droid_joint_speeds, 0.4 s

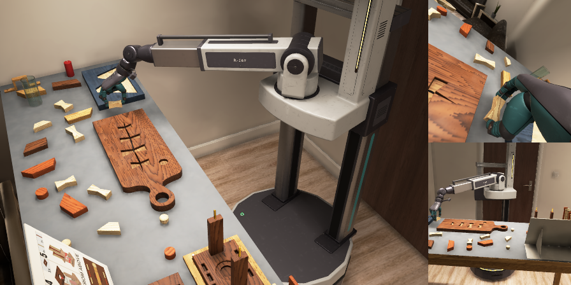R joints 59 83 176 23 -52 -40, 485 -599 72, 0 1 -100, 88 -48 -1, 49, tips 15 14 122, 23 78 123, 7 78 123, -8 29 69, -17 30 60. Torso joints 699. Base. Camera 1115 834 1018, -50 -61 -61, -77 64 -2

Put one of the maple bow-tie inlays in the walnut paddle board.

[-0.20, 0.02, -0.109, 0.11, -0.14, -0.23, 0.63, -0.001, 0.002, 0.001, 0.000, 0.000, 0.000, 0.000, 0.000, 0.000, 0.000, 0.000, -0.010, 0.001, 0.001, -0.003, 0.000, 0.000, 0.000, 0.000]
